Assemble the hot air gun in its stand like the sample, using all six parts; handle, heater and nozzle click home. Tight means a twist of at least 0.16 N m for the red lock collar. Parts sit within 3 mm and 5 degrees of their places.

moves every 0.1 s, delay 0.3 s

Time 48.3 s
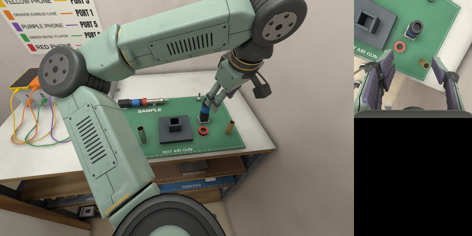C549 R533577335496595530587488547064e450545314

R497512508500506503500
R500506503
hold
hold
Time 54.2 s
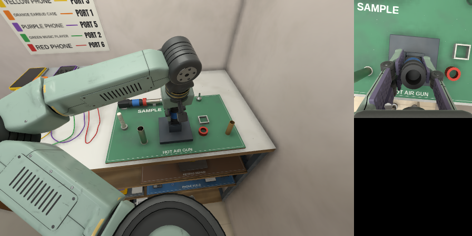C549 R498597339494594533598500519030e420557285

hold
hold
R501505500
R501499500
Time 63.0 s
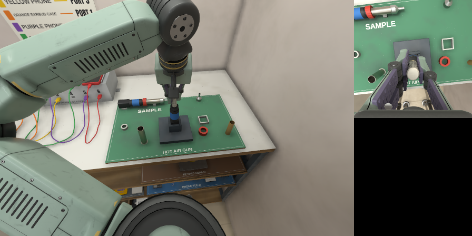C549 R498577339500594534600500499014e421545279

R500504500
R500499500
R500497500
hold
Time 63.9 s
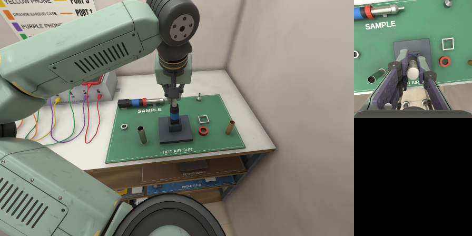C549 R498577339500594533600500499014e421545279

hold
hold
R500495499500500500519
R501486499500501500500
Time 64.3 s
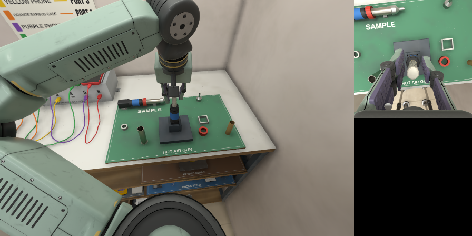C549 R498577339500594533600500499030e421545279

R504473499499504500500
R509460499499508500500
R521464496499510500500e516481511
R538480492499511500500e520480517
R547502490500512500500
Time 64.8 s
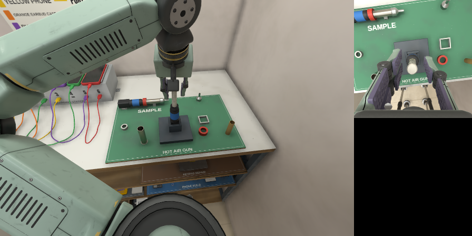C549 R499570339501594533600500497041e423543280

R548520490500512500500e518504533
R545532491500511500500e517516539
R544537491500512500500
R543538491500512500500e519518536
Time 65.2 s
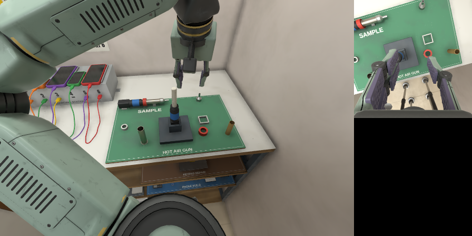C549 R513562336506595531598500481049e430536287

R541538491500512499500e522525539
R539539494500511499500
R535540496500511499500
R527535498500509499500
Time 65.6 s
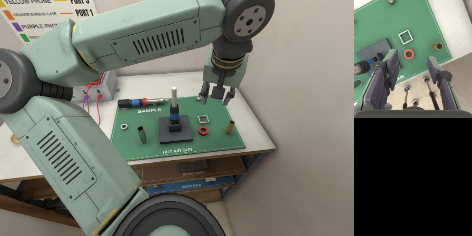C549 R531576332510595530593501464049e439542302

R515527502500505499500
R507517503500502499500
hold
hold
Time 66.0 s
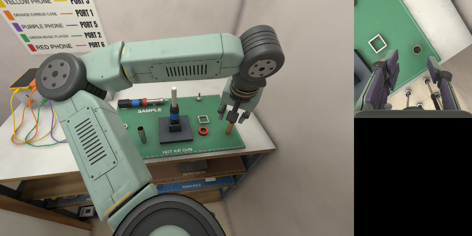C549 R546592330515595528587500450049e447549314

hold
hold
R501509503500500500485
R503519506
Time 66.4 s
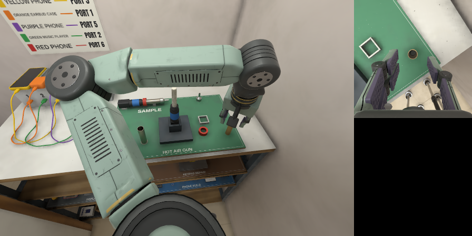C549 R548597330516595527586500449049e448551315

R504528508
R505530509
R504525507
R503517505
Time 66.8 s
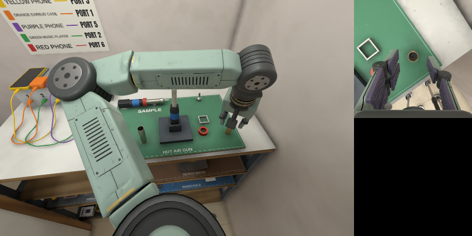C549 R549601332517595527586500449045e449552316

R501508502
hold
R500500500
R500500500501500500480
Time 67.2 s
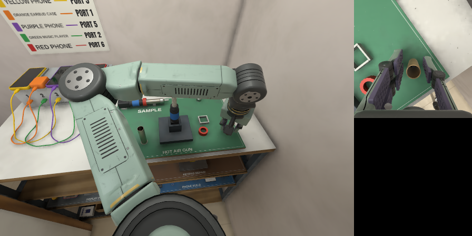C549 R551611335517595527586500449034e450557319

hold
hold
hold
hold
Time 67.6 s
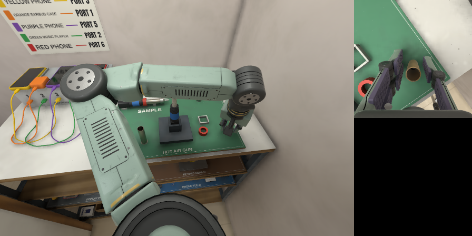C549 R551612335517595528586500449034e450557319

hold
R500498500
R500492500500500500495
R499483500
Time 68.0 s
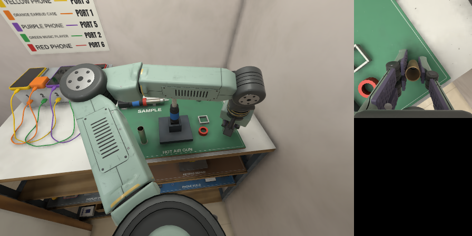C549 R551612335517595528586500449018e450557319

R494472501499497500500
R487464501499493500500
R476462502499491500500
R468464502499490501500
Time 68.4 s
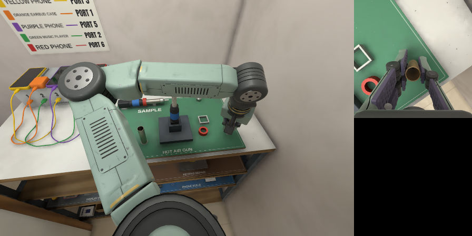C549 R550608335517595528586500449018e450555318

R464465503499489501500
R463464503500489501500
R462464503500489500500
R463465503500490500500
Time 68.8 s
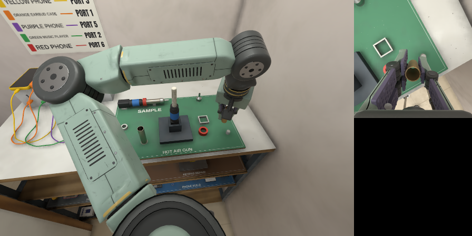C549 R541593336513595529591499460018e444549311

R462465503500489501500
R462465503500489501500
R463465503500489501500
R464466503500490501500
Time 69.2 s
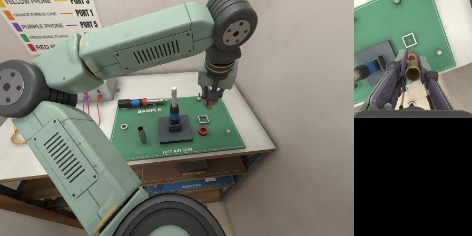C549 R525577337509595530597499474018e435545301

R464467503500490501500
R468473502500491500500
R476484502501494500500
R485496502
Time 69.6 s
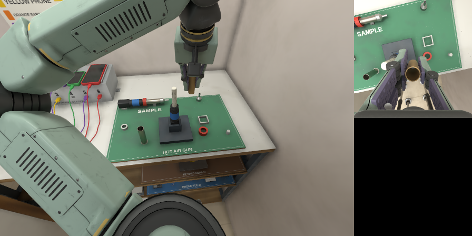C549 R509562338504595532599500490018e430542291

R492502501500499501500
hold
hold
hold
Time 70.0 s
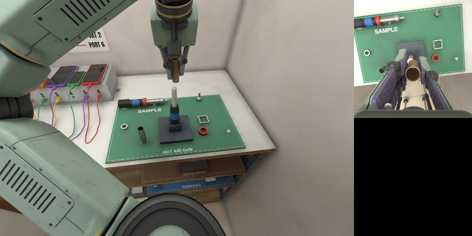C549 R499555339501595532600499498018e427541286

R500504500
R501508500
R501511501
R500510500
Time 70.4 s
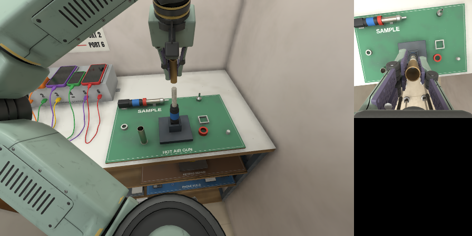C549 R498555339500595532600500499018e427541286

R500508500
R500507500
R500508500
R499510500
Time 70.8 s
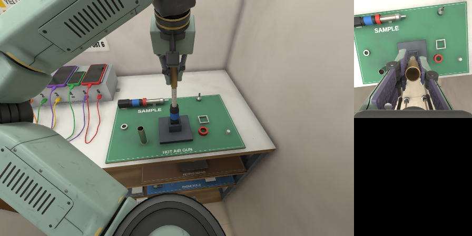C549 R498559339500595532600500499018e426543286

R500519500
R500527500
R500530500
R500530500
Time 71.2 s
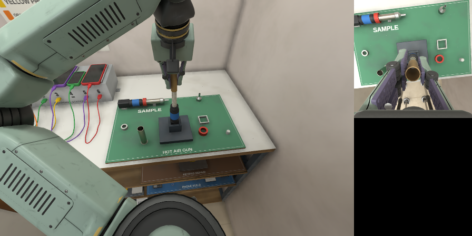C549 R498564339500595532600500499018e424545286

R500522500
R500512500
hold
R500501500
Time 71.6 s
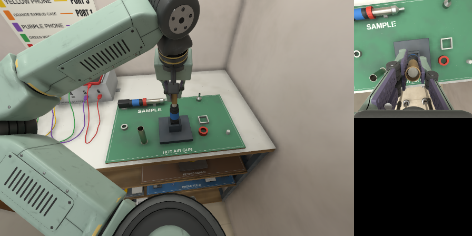C549 R498576339500595532600500499018e422551286

hold
hold
R500500500501500500515
hold
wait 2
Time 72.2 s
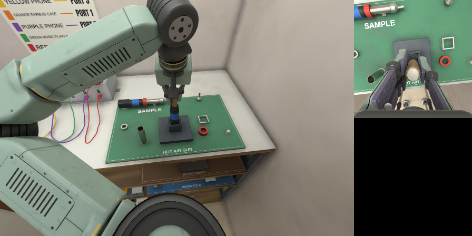C549 R498578339500595532600500499018e421553285

hold
hold
hold
hold
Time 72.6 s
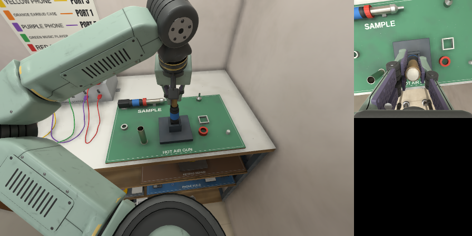C549 R498578339500594533600500499018e421553285

hold
hold
R500495500499499500520
R500486499
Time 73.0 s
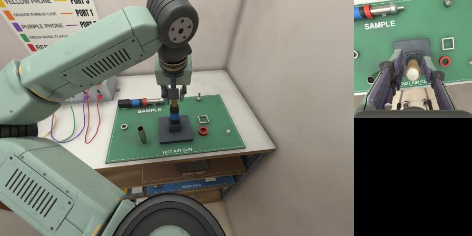C549 R498578339500594533600500499033e421553285

R498473498500497500500
R494460495500494500500
R485462488499492500500e502478484
R474479478499492500500e492482462
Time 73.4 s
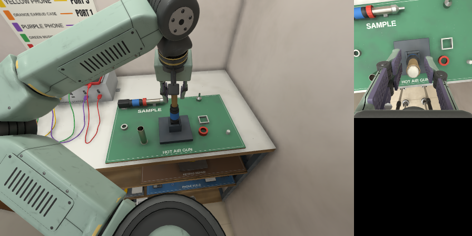C549 R498574339500595532600500500043e421551285

R466502472499491500500e482498452
R465522471499491500500e480508448
R468535474499491500500e482514448
R470541476499491500500e484521454
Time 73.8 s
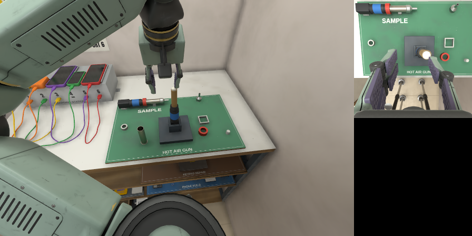C549 R490562332496595531599500512053e421543277

R474543482499492500500e487524463
R480544491499492500500e494511466
R486540498499493500500e498504475
R492529501499496500500e498505489
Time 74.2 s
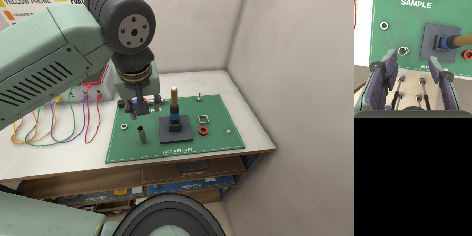C549 R476577322493595530597500525053e413549256

R497517502e499505499
hold
R500500501
hold
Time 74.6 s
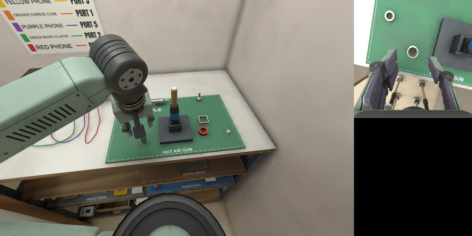C549 R471592321491596528595500532053e411554245

R500500500
R500505501500500500484
R498515504
R497525508
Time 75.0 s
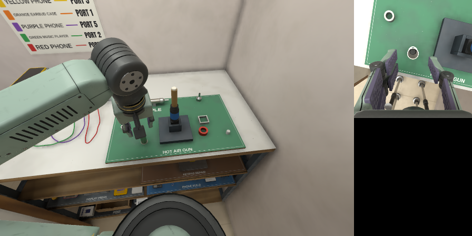C549 R471593321490596528595500532053e411554246

R496531510
R497530509
R498523506
R499514504
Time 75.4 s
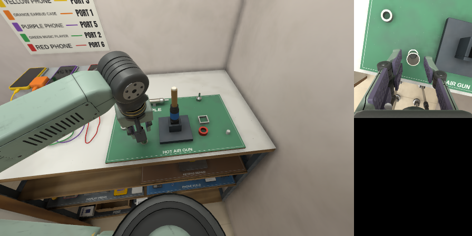C549 R470601324491596528595500532037e410557247

R499505502
hold
hold
R500500500500500500477
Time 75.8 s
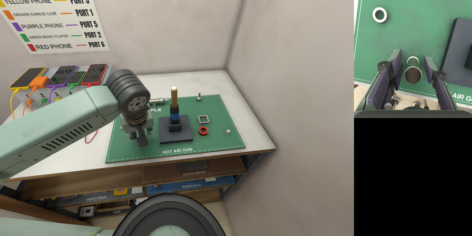C549 R469609326490596528595500532037e409561248

hold
hold
hold
hold
hold
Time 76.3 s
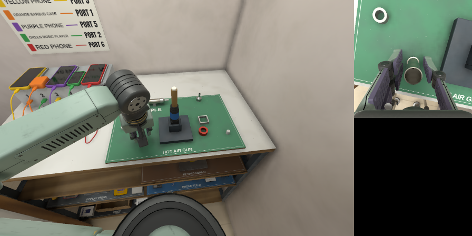C549 R469609326490596528595500532033e409561248

hold
R500500500500500500491
R500496500
R500488500
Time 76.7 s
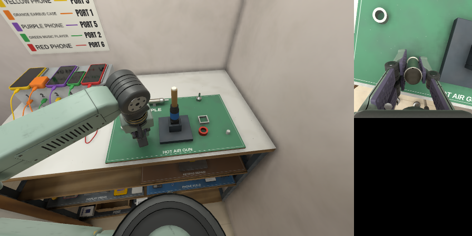C549 R469609326490596528595500532021e409561248

R501476500501501500500
R502465501502504500500
R504456502502506500500
R507452503502508500500
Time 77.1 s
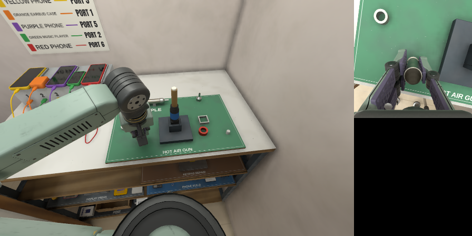C549 R469607326491596528595500532020e409560248

R512452505503508500500
R516453507504508501500
R520455509504508501500e510476517
R524456511504508501500e512473519
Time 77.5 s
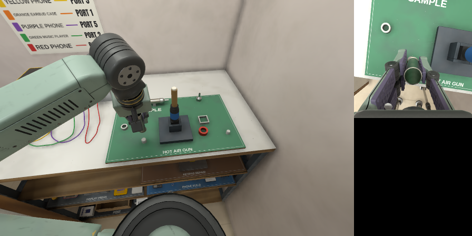C549 R471589327493595532597499525020e410555249

R529459512504508500500
R532462512504508500500
R532465513504507501500
R531469513503507501500
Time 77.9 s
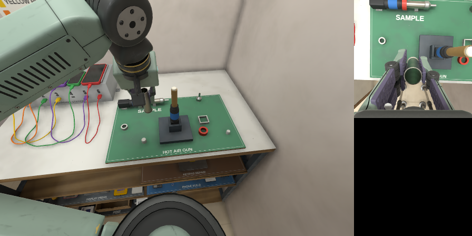C549 R479570330496593538599499513020e415545256

R526478511503506500500
R518491507e508495516
R510500504e503502512
hold
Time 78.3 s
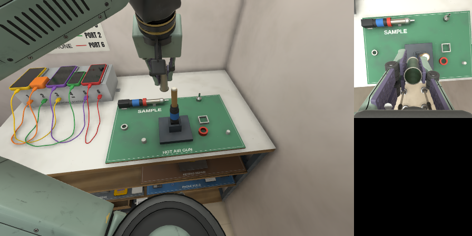C549 R493555335499591542600500502020e422534266

hold
hold
R500505500
R500511500501500501500
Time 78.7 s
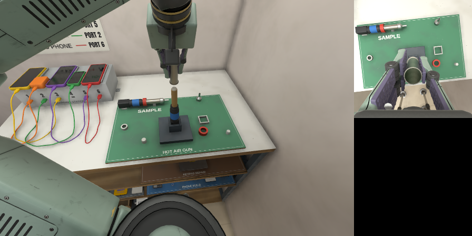C549 R498552337501590544600500499020e425533271

R500514500
R500513499500500500500
R500509500
R500505500
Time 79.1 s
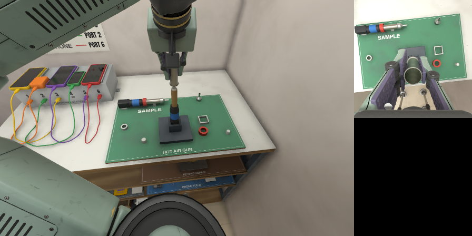C549 R498555337500590544600500499020e424534271

R500502501
R500501502
R500502503497500500500
R500502503494500500500
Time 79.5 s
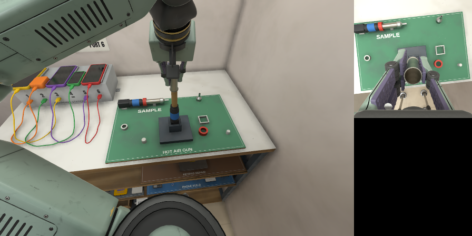C549 R498559337500590544600500499020e423536271

R500503503492500500500
R500503503492500500500
R501502502494500500500
hold
